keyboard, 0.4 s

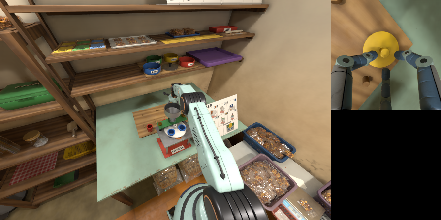R 66 693 811, -6 92 39, 80 -19 57, 38, tips 0 -27 147, 23 14 147, -23 14 147. Base. Head -24 44. Camera 1576, 0 70 72, 100 0 0

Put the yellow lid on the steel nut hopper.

> f24 w9
